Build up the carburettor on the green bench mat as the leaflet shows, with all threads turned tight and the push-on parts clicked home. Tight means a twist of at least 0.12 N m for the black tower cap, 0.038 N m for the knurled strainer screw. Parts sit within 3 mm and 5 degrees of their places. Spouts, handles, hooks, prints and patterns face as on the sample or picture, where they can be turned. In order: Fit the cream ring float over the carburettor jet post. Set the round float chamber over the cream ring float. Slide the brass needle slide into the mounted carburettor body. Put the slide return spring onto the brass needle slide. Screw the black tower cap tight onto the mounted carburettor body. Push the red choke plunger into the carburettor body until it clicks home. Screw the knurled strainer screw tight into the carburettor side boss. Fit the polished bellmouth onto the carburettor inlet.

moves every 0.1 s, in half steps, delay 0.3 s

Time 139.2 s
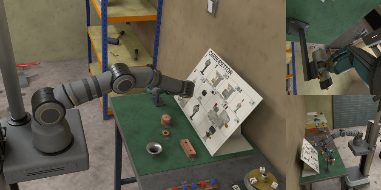C534 R522685548471500596427565478016t513524605i520552606m505552606e488639477

R500498497540500361500i500501500
R499500496536502368500
R499502496533502379500
R499504496531502391500
R497504497528500396500e515508464
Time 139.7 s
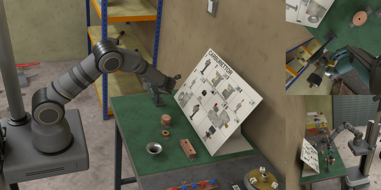C534 R522685548471498596510599505025t512520605i520559606m505558606e477614470

R500502497530500398500
R501500499531500393500
R504500499535502381500
R506500497539504371500
R504500499540504364500
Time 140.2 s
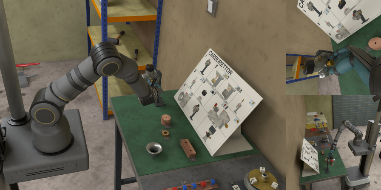C534 R522685548470499595576560524025t512520605i520558606m505558606e477612460

R503500497542502362500
R501500499543500361500
R499500499539500374500t500505500i500495500m500495500
R499502499528500413500t500506500i500494500m500494500
R499500499511500469500t500506500i500494500m500494500
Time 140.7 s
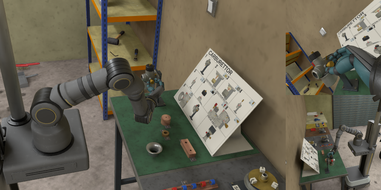C534 R522685548471501596591469527025t512520605i520558606m505558606e487627463

R499500499489498540500t500506500i500493500m500494500
R499498499472500592500t500501500i500494500m500494500
R499498499462500625500i500493499m500496499
R499498499458500635500t501506498i499497499
R499500499458500638500t502513496i499497498m500495497
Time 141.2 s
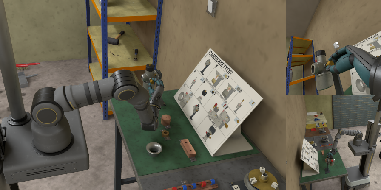C534 R523685548471500596575438523013t512525605i521551606m505551606e491639467

R496498499458500635500t502517495i498495498m499493496
R497498497462500625500i498493497m499492496
R499498499465500614500m499491496
R501498499468500605500t501513496
R501498499468500600500t501512496i498491497
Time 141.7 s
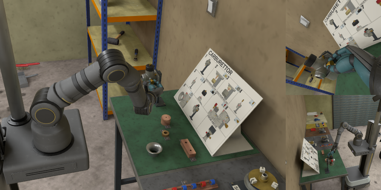C534 R522685548471500596590533528010t513528604i521550606m505551606e482618461

R501498499468500600500
R501498499466500609500
R500500497462500622500
R500500497458500632500
R500500497455500638500
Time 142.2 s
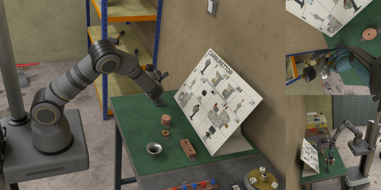C534 R522685548471499596541590514010t513528604i520550606m505551606e476611462

R500500497454500639500
R499500499455500638500
R499500496466500607500
R499498496481500563500
hold
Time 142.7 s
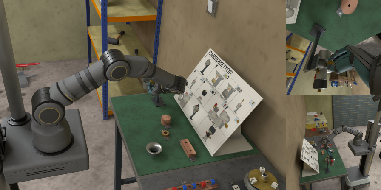C534 R523685548471500596450585485010t513528604i520550606m505551606e483624473

Rt500515496i499494498
R500498497501500501500
hold
hold
Rt500514495m500494497
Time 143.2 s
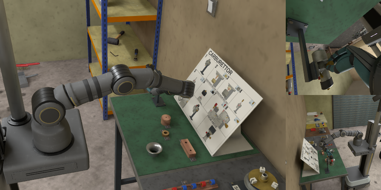C534 R522686548471501596422558476010t513526605i520549605m505549606e489640476

Rt500506498i499498499m500497499
Rt500499500i500501500m500501500
R500496497504500490500t500499500
R500496500516502454500t500499500i500502500m500502500
R500496500528502410500t500498500i500503500m500502500
R499496499538500378500t500496500i500504500m500504500
R500496497540500364500t500495500i500508500m500508500
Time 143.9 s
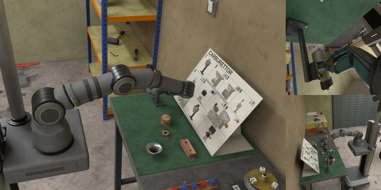C534 R522686548471500596424560477013t513524605i520550605m505551606e489640476

R500498497540500361500t500497500i500506500
R500500497540500364500m500504500
R499502496535500378500t500500499i500501500
R499502496529500392500e502486429
R499502496527502403500
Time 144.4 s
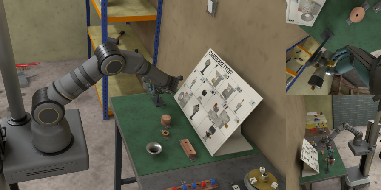C534 R523685548472498596498600501026t513520605i520558605m505559606e479617470

R500502497527500406500m501499499e523520447
R500500497527500406500e521522478
R501500499527500403500
R503500500532502392500t500501500
R504500499538502378500
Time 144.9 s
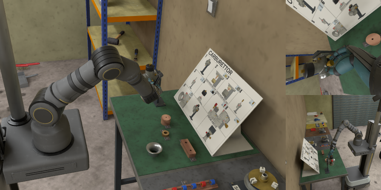C534 R522685548471499596567571521025t513520604i520558605m505558605e479613456

R506500497540502366500
R503500497543502361500
R503500497543502361500
R499500499542502368500t500502500i500497500m500498500
R499502499531500405500t500504500i500494500m500496500
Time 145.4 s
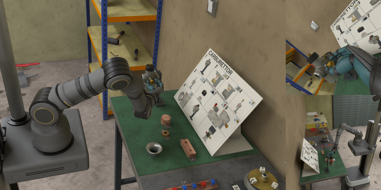C534 R522685548470500596595493529024t513521604i520558605m506558605e486623458

R497500497515500456500
R499500499493500527500t500504500i500494500m500496500
R499498499474500584500t500503500i500494499m500496500
R500498500464500621500t500503500i500494500m500496500
R500498497458498635500t500499500m500495500
